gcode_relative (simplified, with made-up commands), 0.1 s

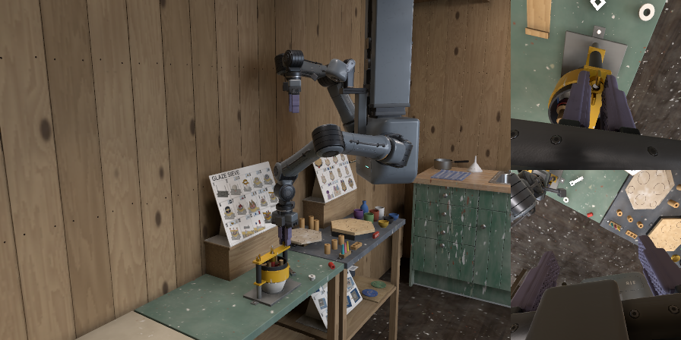R 392 5 693, 0 0 -100, 0 -100 0, 94. L 455 190 177, 0 -1 -100, -80 61 0, 17. Base. Camera 632 1813 774, -4 -98 -18, -100 4 -2

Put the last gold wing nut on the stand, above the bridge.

T2 G91 G1 X0.0 Y0.0 Z0.0 A0.0 B0.0 C0.0 S39.8
